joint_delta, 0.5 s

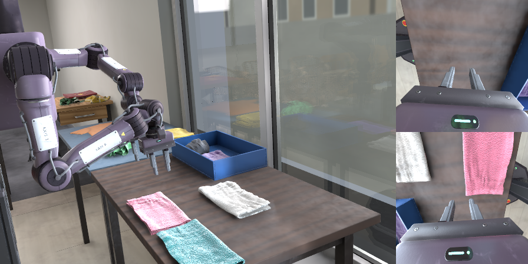R joints -3 -2 -9 115 -8 -109 -74, 429 -146 99, 7 0 -100, -100 -1 -7, 34. L joints 89 20 -110 101 -70 -9 81, 427 49 97, 7 -1 -100, 100 0 7, 36. Torso joints 787. Base. Camera 1 -1357 544, 42 88 -25, 89 -45 -8

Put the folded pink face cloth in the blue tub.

R500500499501500500501500 L500501500502500499500500 B499384501
